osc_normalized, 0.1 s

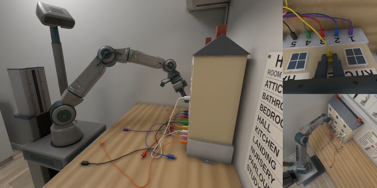R 672 311 1010, 48 1 -88, -1 100 0, 11. Base. Camera 680 -520 1268, -32 91 -26, 95 32 -2

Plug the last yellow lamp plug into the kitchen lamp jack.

[0.000, 0.000, 0.000, 0.000, 0.000, 0.000, 1.00, 0.000, 0.000, 0.000]
